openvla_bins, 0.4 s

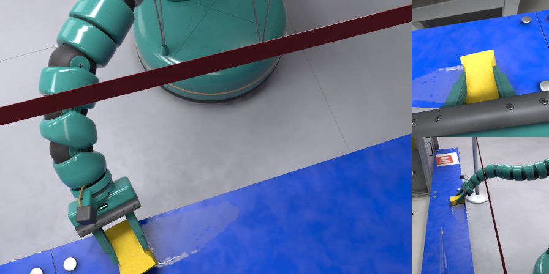R -138 199 764, 36 86 37, -88 44 -16, 44. Camera 830, 1 -33 -94

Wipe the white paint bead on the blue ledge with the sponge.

114 144 136 127 136 155 98
